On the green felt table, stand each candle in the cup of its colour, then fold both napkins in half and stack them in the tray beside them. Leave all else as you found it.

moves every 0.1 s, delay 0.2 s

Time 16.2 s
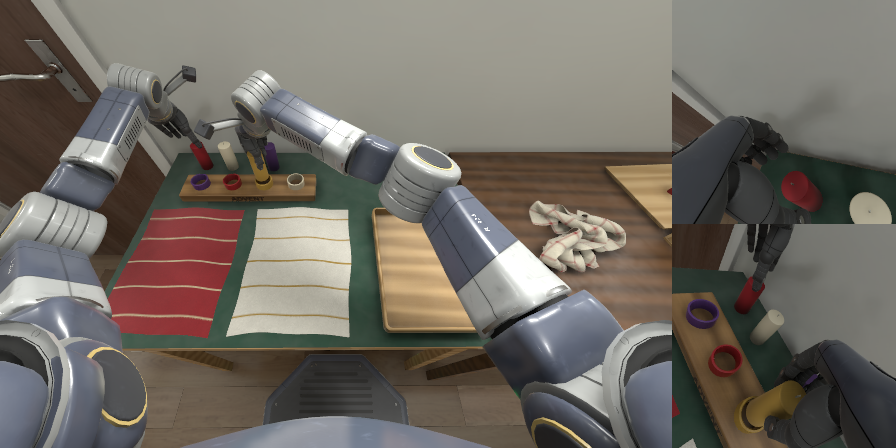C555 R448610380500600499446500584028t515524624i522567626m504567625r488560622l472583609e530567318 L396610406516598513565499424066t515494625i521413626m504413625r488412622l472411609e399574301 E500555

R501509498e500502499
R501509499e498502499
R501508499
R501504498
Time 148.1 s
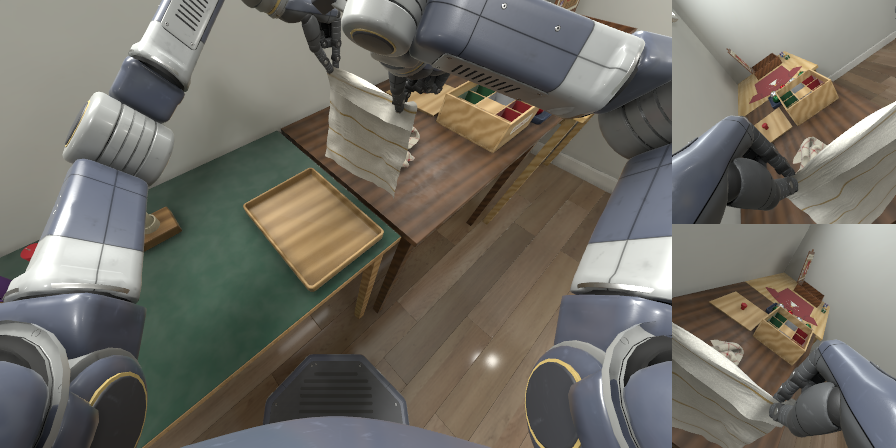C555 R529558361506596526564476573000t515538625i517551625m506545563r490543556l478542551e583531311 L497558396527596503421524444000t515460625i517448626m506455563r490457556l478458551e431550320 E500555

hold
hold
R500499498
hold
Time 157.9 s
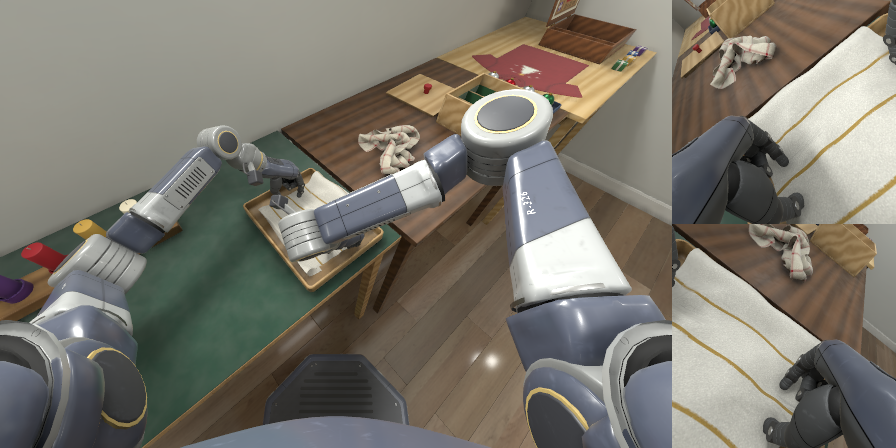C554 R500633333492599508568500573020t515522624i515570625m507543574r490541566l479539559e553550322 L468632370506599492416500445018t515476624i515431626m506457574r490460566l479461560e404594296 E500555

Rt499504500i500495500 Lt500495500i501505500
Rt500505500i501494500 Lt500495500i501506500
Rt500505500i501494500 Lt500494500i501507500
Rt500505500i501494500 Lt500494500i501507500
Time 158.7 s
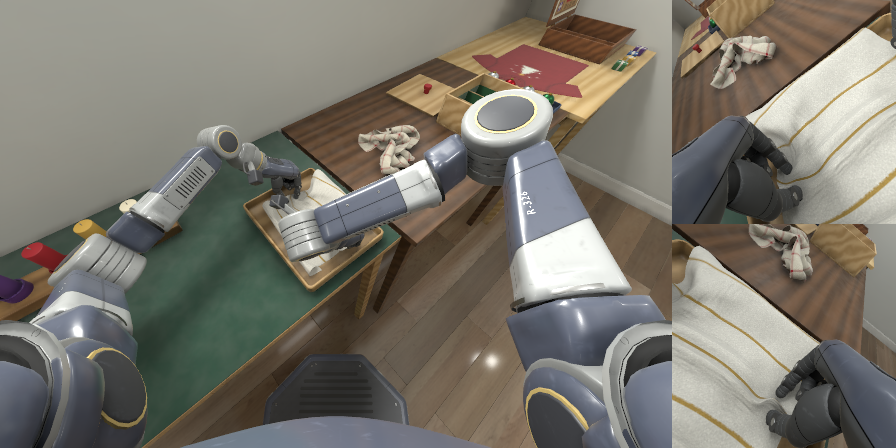C554 R500633333492599508568500573005t516531625i516558626m507543574r490541566l479539559e553550323 L468632370506599491416500445004t516469625i516442626m506457574r490460566l479461560e404593296 E500555

Rt500506500i501493499 Lt499495500
Rt500506500i501493498 Lt499495500
Rt500507499i501495498 Lt499494499
R501502500t500506498 Lt499494499
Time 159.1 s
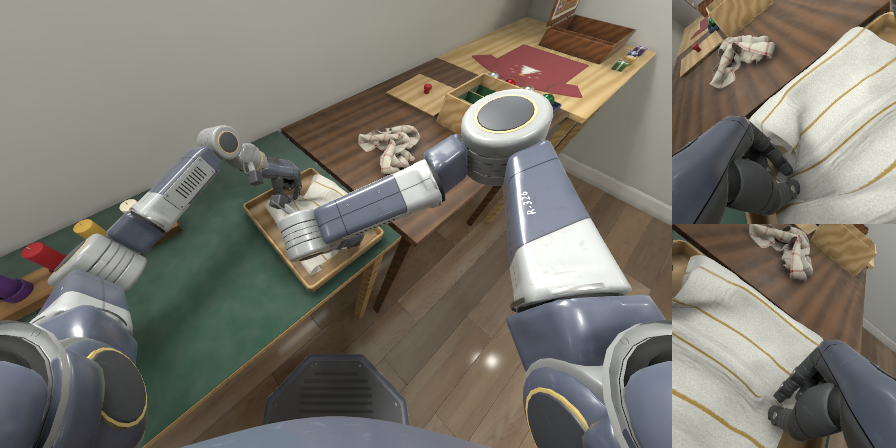C554 R500632333492599508568500573000t515536625i517551626m506543574r490541566l479539559e553550323 L468633370506599491416500445000t516461625i516443625m506457574r490460566l479461560e404593296 E500555

Rt501514495i502487495m500500498r500500498l500501499 Lt499494499
Rt502520492i504480492m500500497r500500497l501500497 Lt499495500
Rt502522491i504478490m500500497 Lt500492497i501507498m500500499r500500499l500500499
Rm500500497r500500497l501500497 Lt501485494i502515495m500500497r500500497l500500497
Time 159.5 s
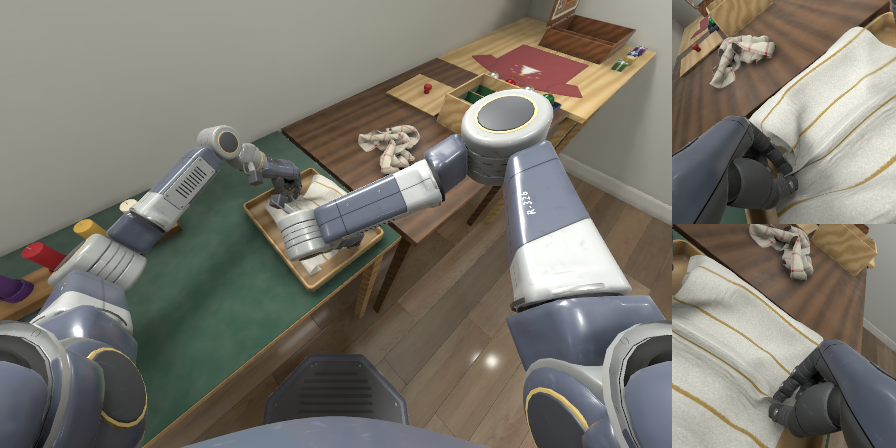C554 R500633333492599507568500573000t515537625i517551625m507544573r490541565l479539559e553550323 L468633370506599491416500445000t516459625i516442625m506457574r490460566l479461560e404593296 E500555

Rm500500497r500500497 Lt502479491i504521492
Rm500500497l500500498 Lm500500497r500500497l501500497
Rm500500497r500500497l500500498 Lm500500497r500500497l501499498
Rm500500497l500500498 Lt499479491m500500497l501499498
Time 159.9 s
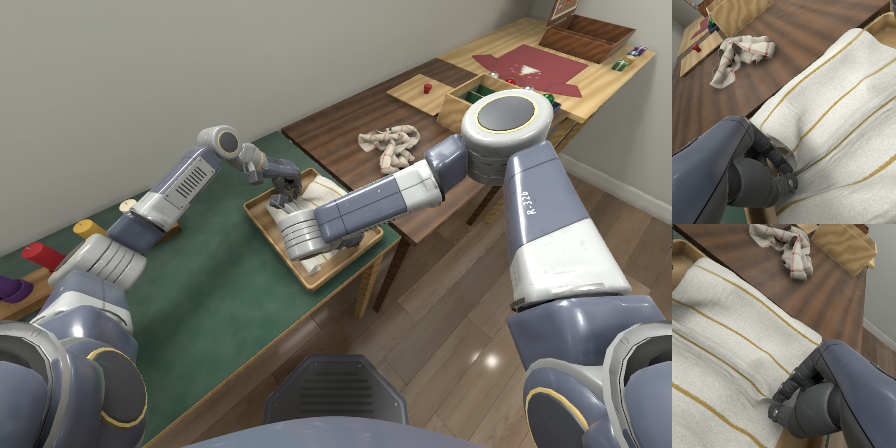C554 R500633333492599507568500573000t516537625i517550625m507544569r490540561l479539555e553550322 L468633370506599491416500445000t518458625i520444626m506457572r490460563l479461557e404593296 E500555

Rm500500497r500501497l500501498 Lm500500497r500500497l500500498
Rm500500497 Lm500500497l500500498
Rm500501498l500501499 Lm500500497r500499497l500500498
Rm500501498r499501499l500501499 Lm500500497l500499498
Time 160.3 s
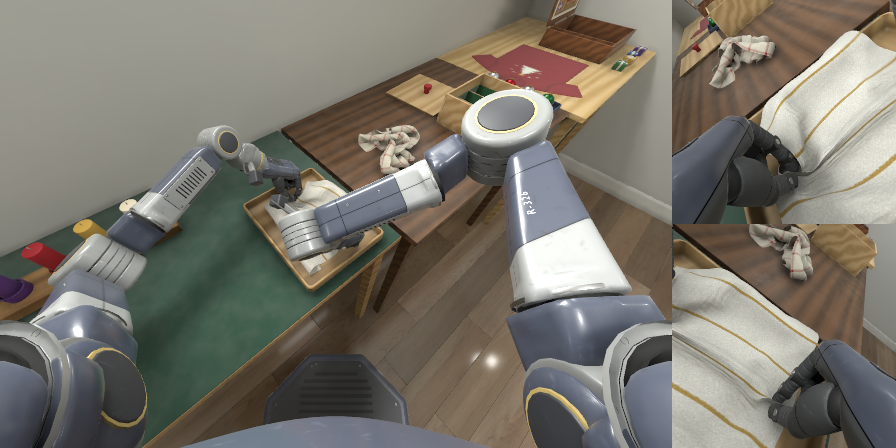C554 R500633333492599507568500573000t516537625i517550625m507544565r490541558l479540553e553550323 L468633370506599491416500445000t517456624i524445626m506456568r490460560l479460554e404593296 E500555

Rm500501499 Lm500500497
Rl500501499 Lm500499498r499499498l500499499
Rr500501499 Lm500499498l500499499
Lm500499499r499499499
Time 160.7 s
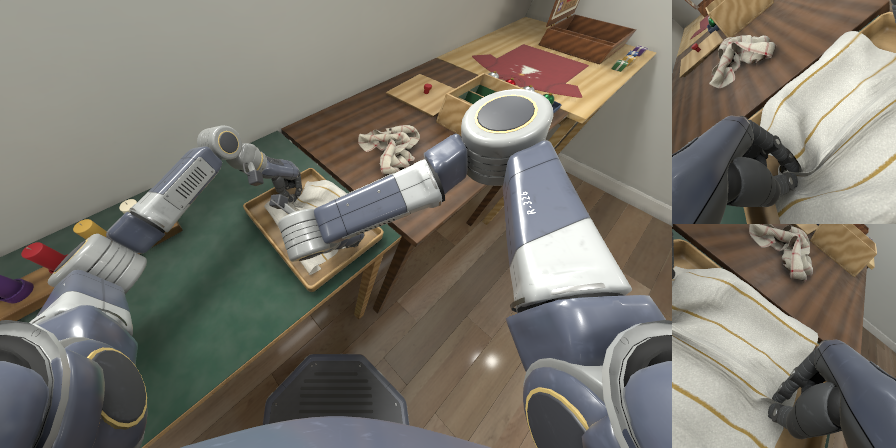C554 R500633333492599507568500573000t516537625i517550625m507545563r490542556l478541551e553550323 L468633370506599491416500445000t517456624i524445626m506456563r490459556l478459552e404593296 E500555

Rr500501499 Lr500498499
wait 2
R501494499 L500495499
R501487499 L500488499
R501484499e503490499 L500484499
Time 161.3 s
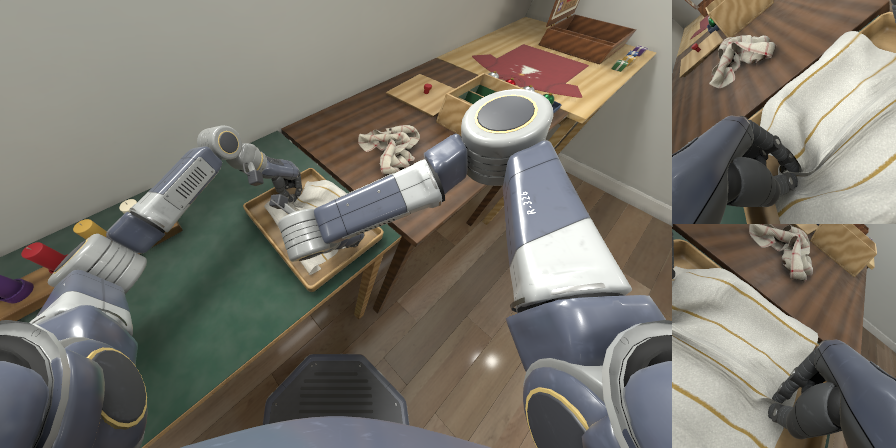C555 R500632333492599507568500573000t516537625i517550625m507545563r490543556l478542551e554550322 L468632369505599491416500445000t516456624i524445625m506455563r490457556l478458551e404593296 E500555

R501486498e502490499 L501484498i495517492
R500491498e500493499 L501490499
hold
hold
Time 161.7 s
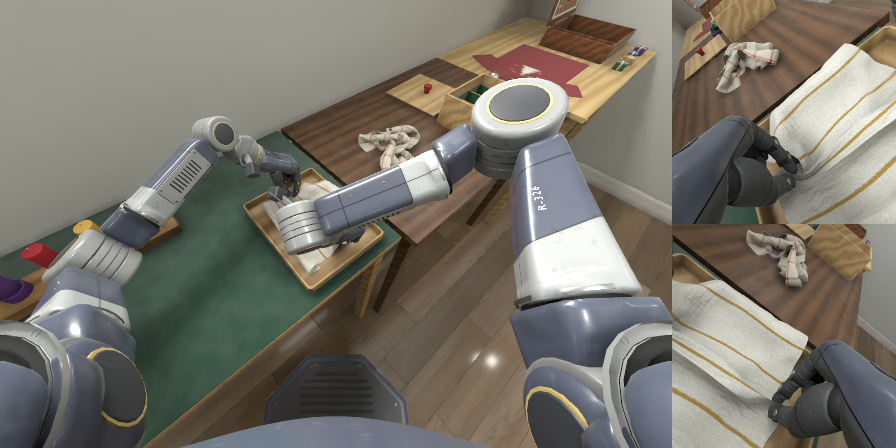C555 R500626333492599507568500573000t516537625i517550625m507545563r490543556l478542551e554546322 L468626369506599491416500445000t510455623i516443625m506455563r490457556l478458551e403591297 E500555

Li504520492
hold
hold
R502491500502500499500 L502491500501500499500
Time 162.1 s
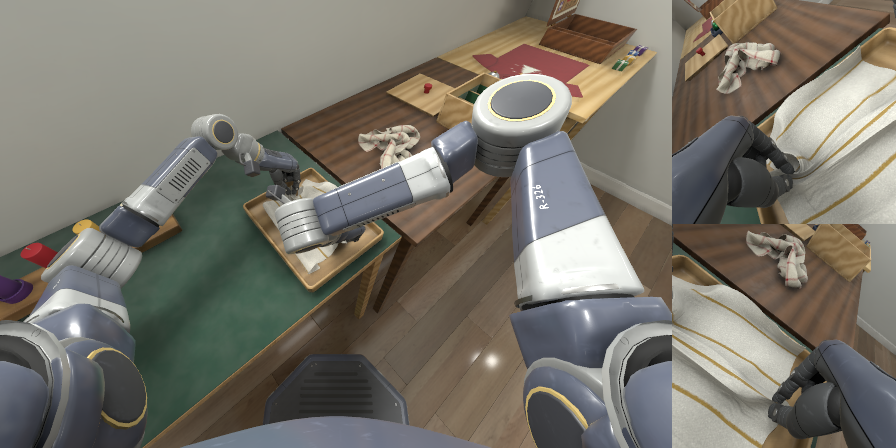C555 R500626333492599507568500573000t516537625i517550625m507545563r490543556l478542551e554546322 L468626369506599491416500445000t513455624i521444626m506455563r490457556l478458551e403591297 E500555

R504481502503500498500 L504480501502500497500
R508471506503500497500 L509470504503500496500e500489506
R512464510504500496500 L514464508503500495500e503484512
R518461513504500496500 L519459513503500495500
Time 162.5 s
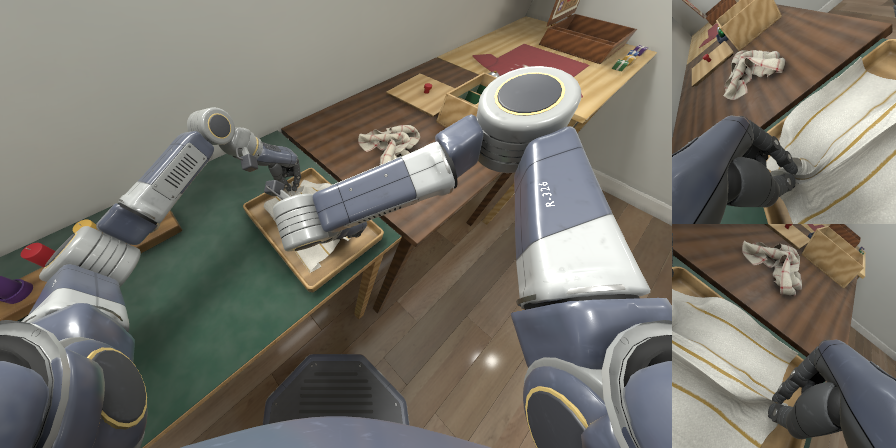C555 R502617335496599512568494573000t516537625i517550625m507545563r490543556l478542551e556541321 L470617371510599494416506445000t514456624i522445626m506455563r490457556l478458551e403589298 E500555

R522459515504500496500e521474490 L522458516503500495500
R524458517504500496500e522471487 L524458517503501495500
R523459517504499496500e524480488 L525459517503501495500
R522460516505499496500e527495492 L524460517504501495500
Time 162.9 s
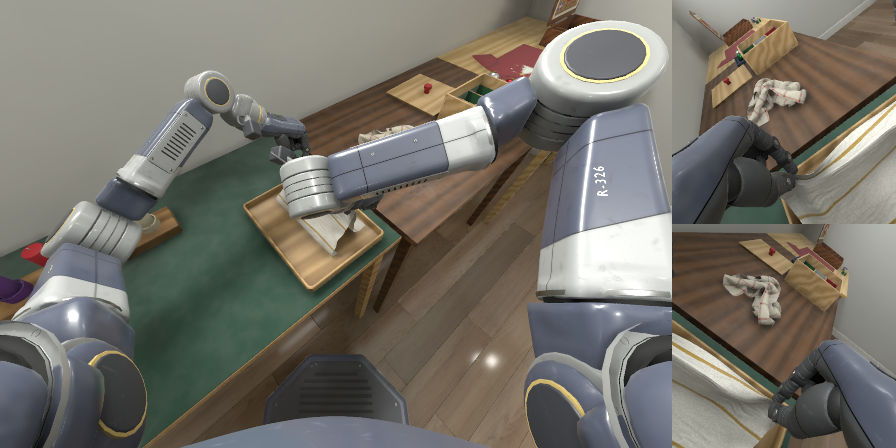C555 R510601341501599517567487573000t516537625i517550625m507545563r490543556l478542551e564529316 L479601378517599498417513446000t514456624i522445626m506455563r490457556l478458551e408580306 E500555

R522462516505500497500e525503494 L522462517503500496500
R517471513503500497500e519506497 L517470513502500497500
R512480508502500498500e512509500 L512480508502500497500
R505490503 L505490503
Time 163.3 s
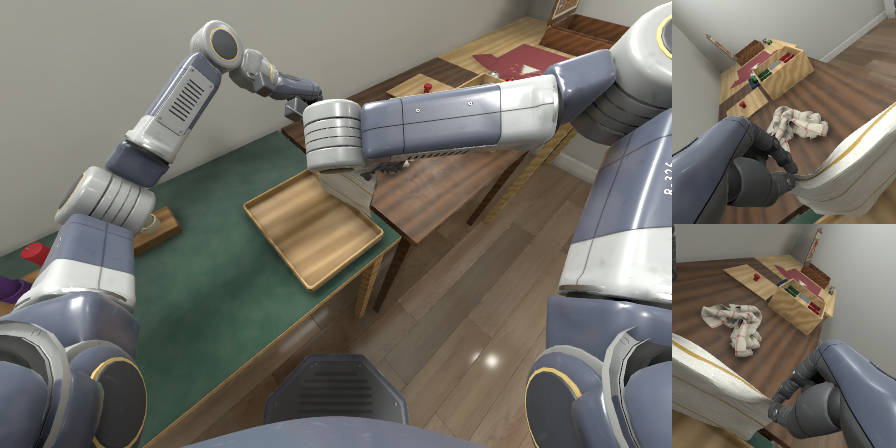C555 R519585349506597522566479572000t516537625i517550625m507545563r490543556l478542551e574528313 L488585385523597501417520448000t514456624i522445626m506455563r490457556l478458551e415571313 E500555

L501496500
hold
R500500499501500500500
hold
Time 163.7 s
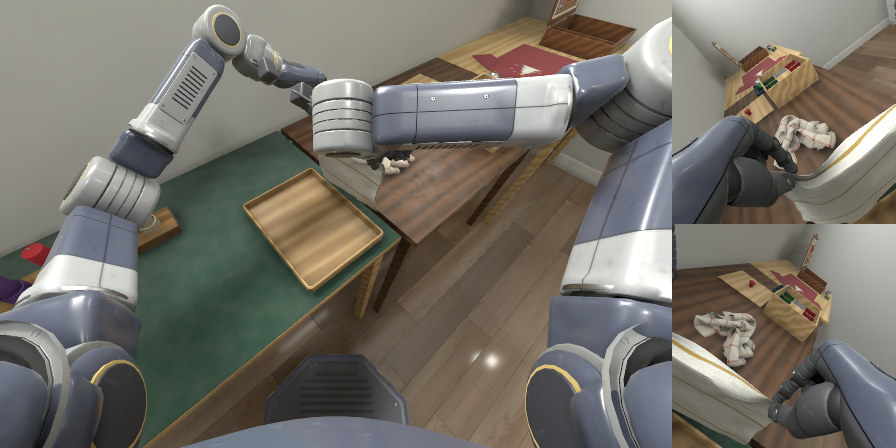C555 R521582350507597523566478572000t516537625i517550625m507545563r490543556l478542551e576530313 L490582387524597503418522448000t514456624i522445626m506455563r490457556l478458551e417570314 E500555

hold
hold
L500500498
L499501498
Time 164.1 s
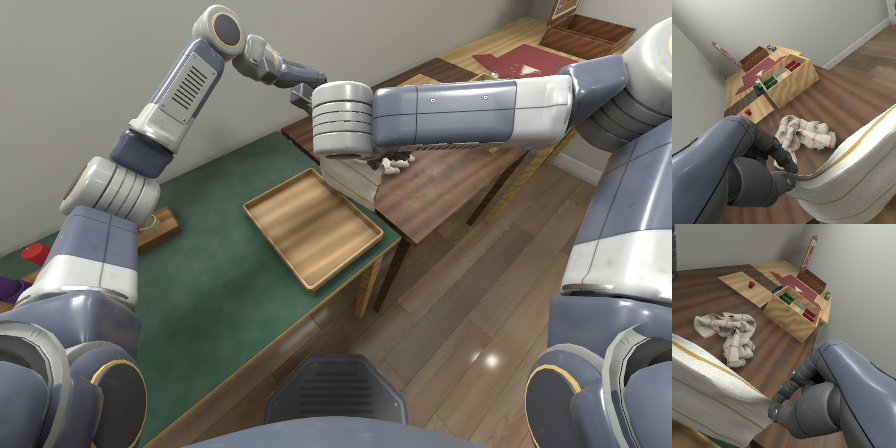C555 R521583350507597524566478572000t516537625i517550625m507545563r490543556l478542551e576530313 L490582387524597503418522448000t514456624i522445626m506455563r490457556l478458551e417570314 E500555

hold
hold
hold
hold
